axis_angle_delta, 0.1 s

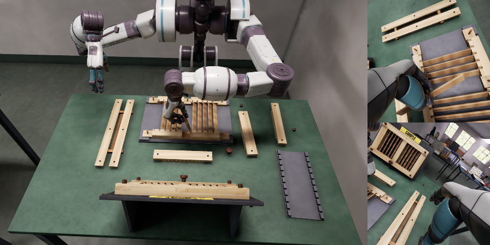R 501 -459 279, 0 -1 -100, 100 0 0, 119, tips 21 -14 152, 30 130 154, 6 130 155. L 578 -82 115, -18 59 -78, -24 75 62, 0, tips 21 -48 153, 34 -69 155, 8 -69 154. Base. Camera 1410 -53 1055, -64 -2 -76, -3 100 0

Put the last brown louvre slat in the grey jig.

right position: 0.0 0.0 0.1; rotation: 0.76 -0.65 0.08 0.2; thumb: 0.0 0.0 0.0; index: 0.0 0.0 0.0; middle: 0.0 0.0 0.0
left position: -3.1 -6.3 0.2; rotation: 0.33 0.14 -0.93 7.5; gripper: 0.0; thumb: 0.2 -1.7 -0.6; index: -0.2 0.9 -0.3; middle: -0.1 0.7 -0.3
base: 0.0 0.0 0.0
